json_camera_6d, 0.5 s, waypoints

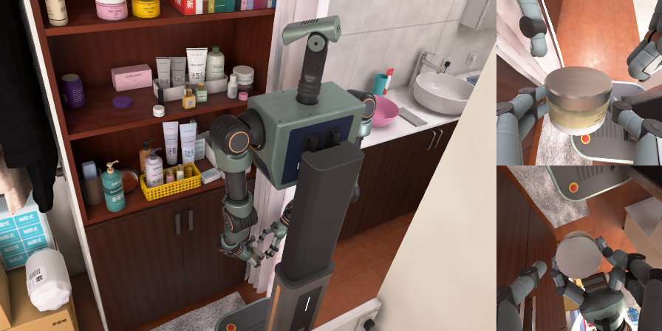R 67 365 1806, -62 76 20, 28 45 -85, 83, tips 0 -51 146, 12 49 147, -12 49 147. L 24 411 1813, 46 43 78, 51 58 -63, 65, tips 0 39 145, 12 -43 147, -12 -43 146. Camera 2120, 8 -79 -61
{"right": {"position": [0.067, 0.365, 1.806], "rotation": [0.734, 0.473, 0.487, 0.277, 0.446, -0.851], "gripper": 0.083, "thumb": [0.000, -0.051, 0.146], "index": [0.012, 0.049, 0.147], "middle": [-0.012, 0.049, 0.147]}, "left": {"position": [0.024, 0.411, 1.813], "rotation": [0.722, -0.690, -0.049, 0.513, 0.583, -0.630], "gripper": 0.065, "thumb": [0.000, 0.039, 0.145], "index": [0.012, -0.043, 0.147], "middle": [-0.012, -0.043, 0.146]}}

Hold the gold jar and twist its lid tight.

{"right": {"position": [0.049, 0.385, 1.812], "rotation": [0.736, 0.467, 0.491, 0.277, 0.454, -0.847], "gripper": 0.077, "thumb": [0.000, -0.047, 0.146], "index": [0.012, 0.046, 0.147], "middle": [-0.012, 0.046, 0.147]}, "left": {"position": [0.024, 0.411, 1.813], "rotation": [0.722, -0.690, -0.050, 0.513, 0.582, -0.630], "gripper": 0.050, "thumb": [0.000, 0.014, 0.139], "index": [0.012, -0.018, 0.143], "middle": [-0.012, -0.022, 0.144]}}
